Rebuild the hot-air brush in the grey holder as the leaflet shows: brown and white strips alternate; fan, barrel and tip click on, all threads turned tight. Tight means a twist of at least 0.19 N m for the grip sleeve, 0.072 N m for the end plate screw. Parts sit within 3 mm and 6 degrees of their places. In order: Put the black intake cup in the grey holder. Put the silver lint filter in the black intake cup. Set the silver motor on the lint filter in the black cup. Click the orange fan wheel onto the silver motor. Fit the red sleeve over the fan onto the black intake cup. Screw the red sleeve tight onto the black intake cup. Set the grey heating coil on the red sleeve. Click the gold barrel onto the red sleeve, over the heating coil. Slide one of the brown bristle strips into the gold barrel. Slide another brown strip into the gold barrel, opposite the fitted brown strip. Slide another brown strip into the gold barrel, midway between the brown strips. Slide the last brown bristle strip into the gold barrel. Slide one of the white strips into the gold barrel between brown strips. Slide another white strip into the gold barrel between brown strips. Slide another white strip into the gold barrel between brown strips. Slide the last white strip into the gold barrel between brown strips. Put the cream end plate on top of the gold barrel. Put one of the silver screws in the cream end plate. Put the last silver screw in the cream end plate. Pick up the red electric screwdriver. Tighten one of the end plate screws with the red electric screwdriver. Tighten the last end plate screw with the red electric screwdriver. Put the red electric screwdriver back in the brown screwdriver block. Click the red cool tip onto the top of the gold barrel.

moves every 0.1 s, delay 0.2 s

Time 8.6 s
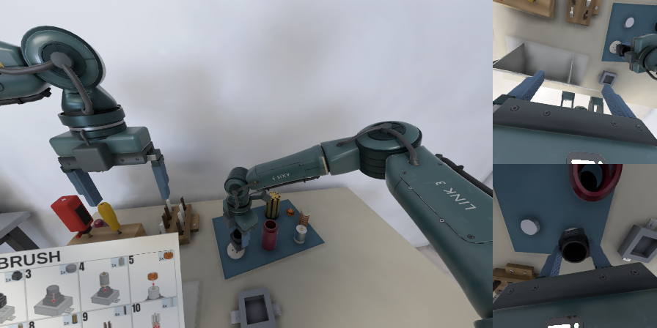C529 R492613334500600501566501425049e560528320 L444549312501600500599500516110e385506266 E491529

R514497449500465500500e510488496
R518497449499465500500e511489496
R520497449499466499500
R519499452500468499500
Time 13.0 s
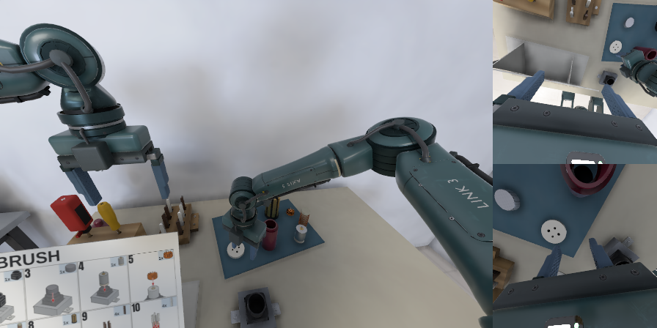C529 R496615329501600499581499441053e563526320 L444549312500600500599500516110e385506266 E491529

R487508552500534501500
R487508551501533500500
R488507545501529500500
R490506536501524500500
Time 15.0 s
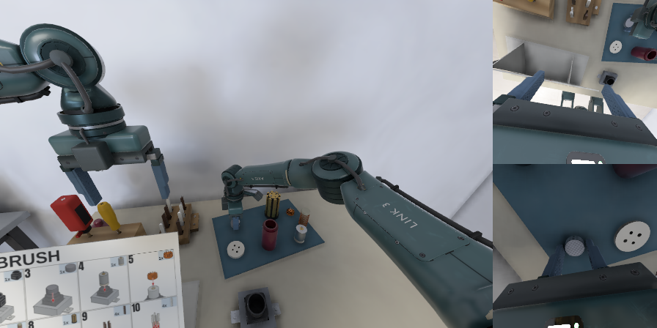C529 R487626362500600500516500401042e543543321 L444549312500600500599500516110e385506266 E491529

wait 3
R500495500
R500488498500499500500
R502478488500495500500
R503472475500490500500
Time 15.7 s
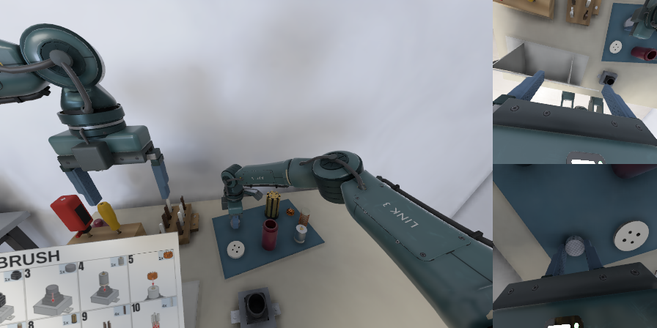C529 R487625362500600500516500401033e543543321 L444549312500600500599500516110e385506266 E491529

R505475461500487500500e524468499
R506481451500485500500
R506486447500484500500
R506486447499483500500
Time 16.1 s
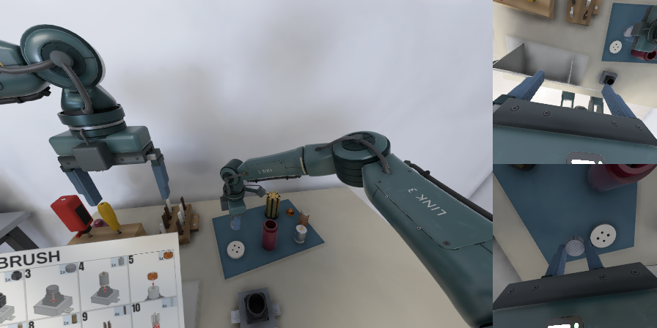C529 R489616350500600501530501405033e551533321 L444549312501600500599500516110e385506266 E491529

R507486447499483500500
R507486447499483499500
R507486447499483499500
R506487447500483500500
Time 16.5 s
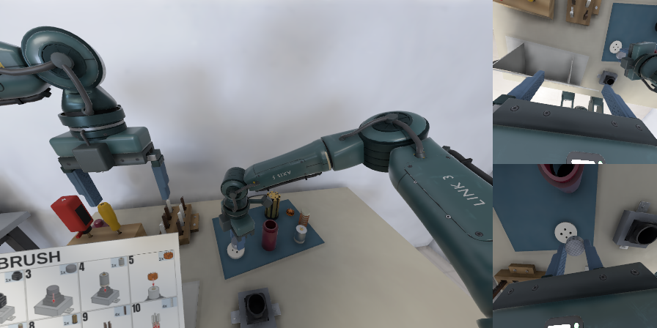C529 R492610328500600501552501415033e559524319 L444549312501600500599500516110e385506266 E491529

R506491447500483500500e501485495
R506497450499482499500e495489497
R504512465499484499500
R502523482499488500500
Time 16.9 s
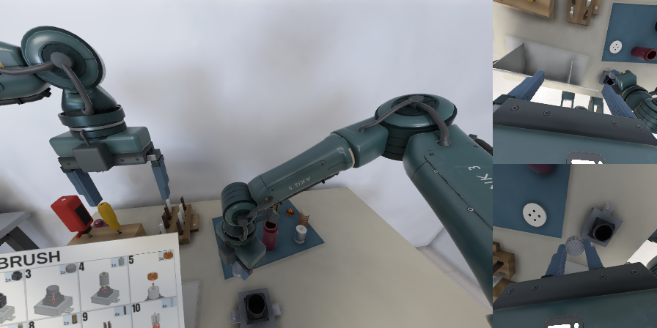C529 R495605306500600501572501430033e562517317 L444549312500600500599500516110e385506266 E491529

R501519493499494500500
R500507498
hold
R500500501500500500500
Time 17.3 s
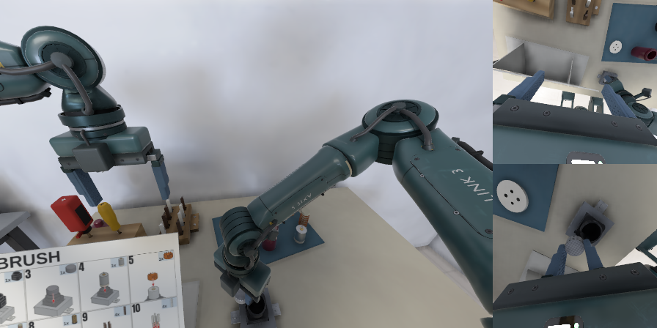C529 R496611299500600500581500441033e558519318 L444549312500600500599500516110e385506266 E491529

R502501500
R509501497
R517502494
R521502493
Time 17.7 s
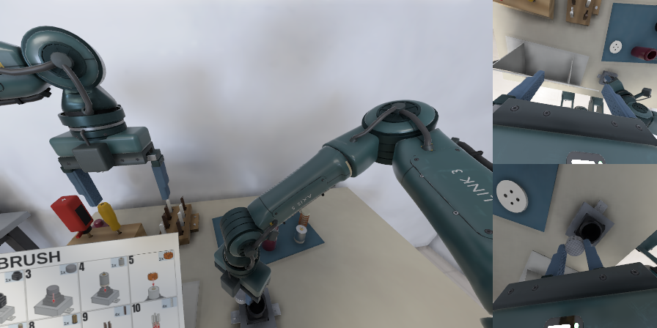C529 R496611298500600500581500442033e558519318 L444549312500600500599500516110e385506266 E491529

R519502493
R512505496
R505508499
R501511500
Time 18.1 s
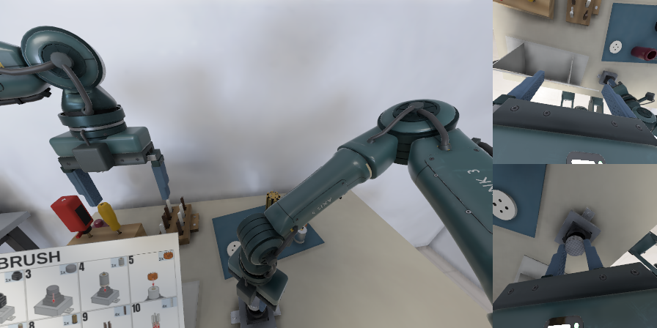C529 R504612296500600500581500441033e565519318 L444549312500600500599500516110e385506266 E491529

R499510500
R500507500
hold
hold
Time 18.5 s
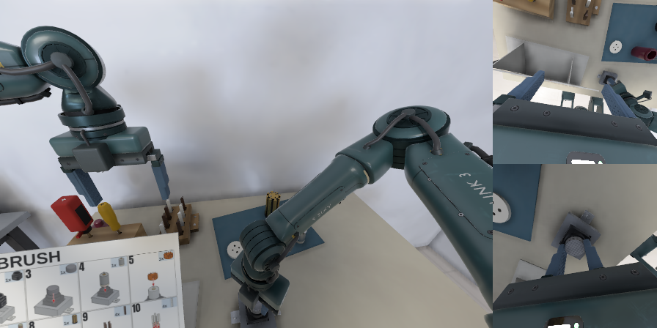C529 R505616296500600500581500442033e565521318 L444549312500600500599500516110e385506266 E491529

R500500500500500500511
hold
hold
hold
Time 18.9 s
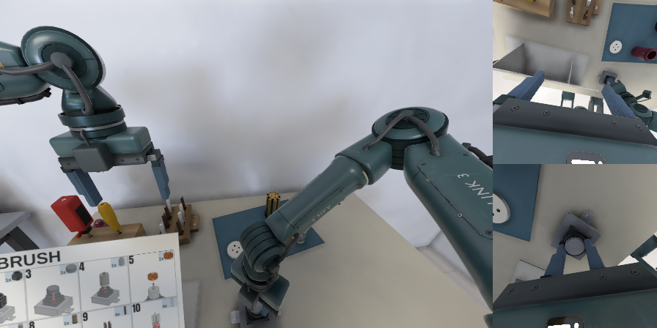C529 R505617296500600500581500441041e565522318 L444549312500600500599500516110e385506266 E491529

hold
R499497500
R501493501500500500509
R512485506500503500500e518488493
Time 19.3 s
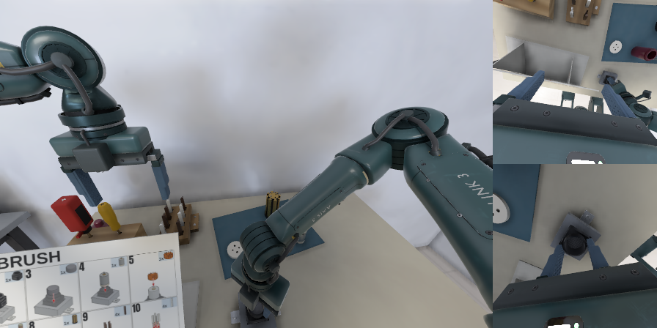C529 R505617296500600500581500441044e565522318 L444549312500600500599500516110e385506266 E491529

R524480513500506500500e534483487
R537483520500509500500
R545491524500511500500
R549496527500511500500e560508475
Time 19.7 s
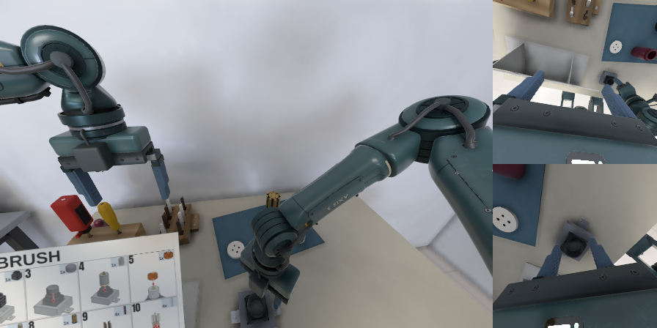C529 R511610299500600500578500437053e572517316 L444549312501600500599499516110e385506266 E491529

R547496530500511500500e559522473
R542496536500512499500e549525475
R536496542500513499500e532516480
R526496548501512499500e514505490
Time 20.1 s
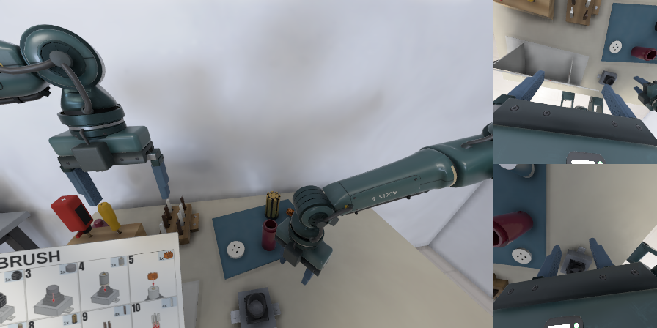C529 R531608311499600500566500425053e597521306 L444549312501600500599499516110e385506266 E491529

R518495552501512500500e501501499
R514496554500511500500e493500506
R512497553500511500500
R510503543501509500500
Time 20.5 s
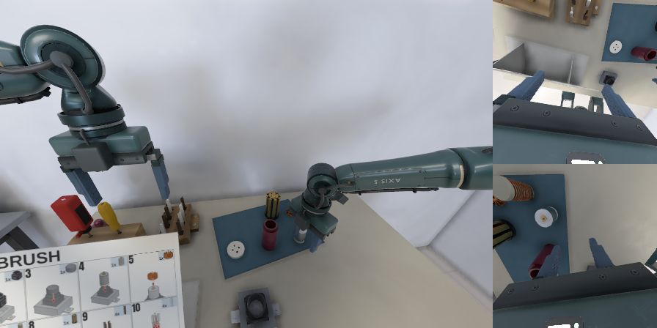C529 R541606332500600500552500414053e605525301 L444549312500600500599500516110e385506266 E491529

R507508531501507500500
R504507516
hold
hold
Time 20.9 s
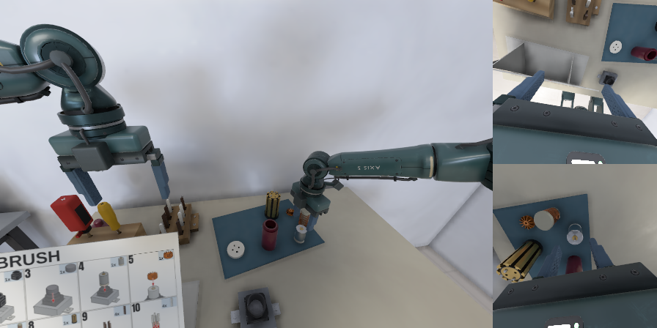C529 R545608348500600500541500409053e601526304 L444549312500600500599500516110e385506266 E491529

hold
R500513498
R501525496
R502532496
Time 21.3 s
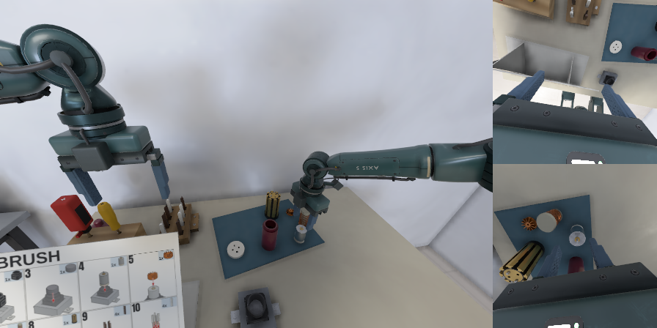C529 R545608348500600501541501409053e601527305 L444549312500600500599500516110e385506266 E491529

R501528499500500500500
R500518500
hold
hold
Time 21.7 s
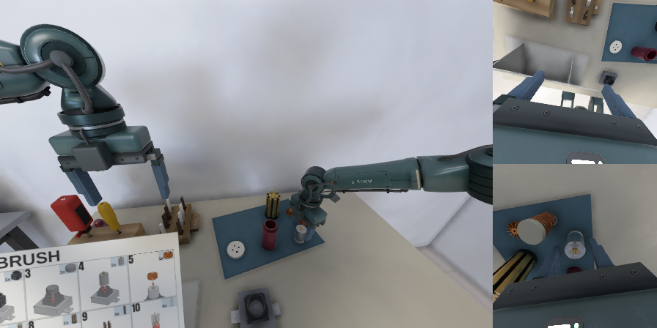C529 R545620347500600500541500409053e600532306 L444549312500600500599500516110e385506266 E491529

R500500500500500500474
hold
R500501500
hold
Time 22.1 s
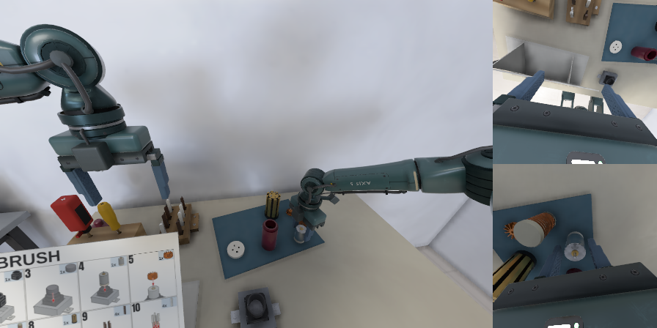C529 R545621347500600500541500409045e599532307 L444549312500600500599500516110e385506266 E491529

hold
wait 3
R500495499
R499488498500499500500
R492477489500495500500
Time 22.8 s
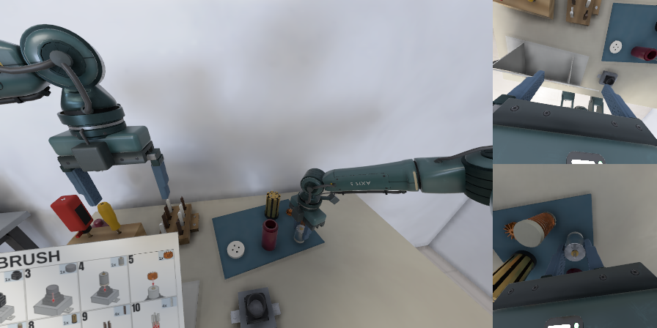C529 R545621347500600500541500409035e599532307 L444549312500600500599500516110e385506266 E491529

R483471478500491500500e501483496
R474474466500487500500e498483498
R469481459500485499500e493486502
R467486456500484500500e488489505
